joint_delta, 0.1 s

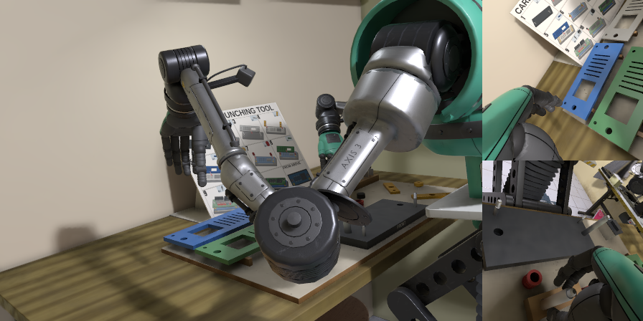R joints 58 40 -55 91 101 -99 -90, 418 -139 877, -3 2 -100, -71 70 3, 28, tips 15 25 124, 24 68 125, 7 68 126, -10 40 66, -21 40 59. L joints 9 47 24 126 70 -97 -10, 407 333 1006, 0 1 -100, -87 50 1, 96, tips 15 12 123, 21 -106 124, 4 -106 125, -13 -107 122, -28 -104 102. Torso joints 258. Base. Camera -255 831 1178, 72 -67 -18, -69 -72 -9

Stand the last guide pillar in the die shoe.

R500500500500500500500490t500506500i500495500m500494500r500500500l500500499 B500500500
